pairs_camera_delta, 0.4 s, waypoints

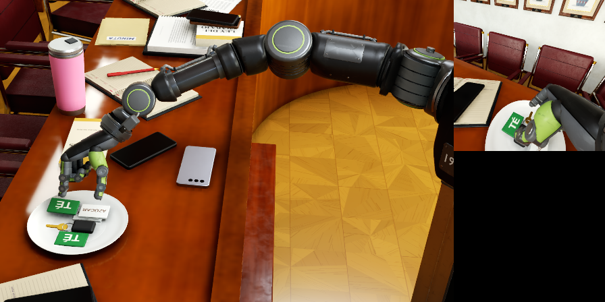R -285 78 1319, -4 100 7, -100 -4 2, 36, tips 16 14 113, 17 83 113, 6 50 70, -12 46 63, -26 44 58. Camera 912, 4 -83 -56

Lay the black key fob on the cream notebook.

position x=-2 y=+42 z=+28 grip=+1 thumb thumb_x=-1 thumb_y=-1 thumb_z=+0 index index_x=+0 index_y=+4 index_z=-1 middle middle_x=+0 middle_y=+0 middle_z=+0 ring ring_x=+0 ring_y=+0 ring_z=+0 little little_x=+0 little_y=+0 little_z=+0
